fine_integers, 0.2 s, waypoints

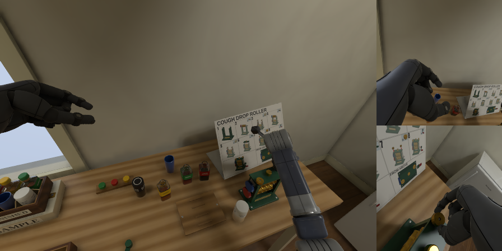R 589 -345 174, 1 0 -100, 55 -83 0, 5, tips 0 35 121, 20 64 123, 6 45 63, -10 43 55, -22 42 50. L 378 204 572, 41 -71 -57, -87 -50 0, 19, tips 15 -23 124, 15 -70 126, 6 -44 74, -10 -40 66, -21 -39 59. Base. Camera 120 4 753, 78 3 -63, 4 -100 0
58898,-34458,17425,-30079,-9063,-87,468,9,3451,12058,2019,6369,12342,627,4470,6258,-1020,4271,5541,-2196,4164,5048,37811,20430,57202,21129,-12183,10964,1918,1493,-2281,12424,1534,-7042,12569,617,-4357,7394,-1004,-4032,6607,-2124,-3946,5914,0,0,0

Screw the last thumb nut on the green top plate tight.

58850,-34539,17483,-30123,-8903,-16,682,9,3351,11958,1919,6769,12342,627,4472,6248,-1048,4256,5563,-2103,4168,5113,37781,20441,57207,21131,-12196,10977,1856,1539,-2313,12496,1525,-7009,12563,602,-4313,7414,-1010,-4033,6549,-2094,-3950,5919,-3,9,3
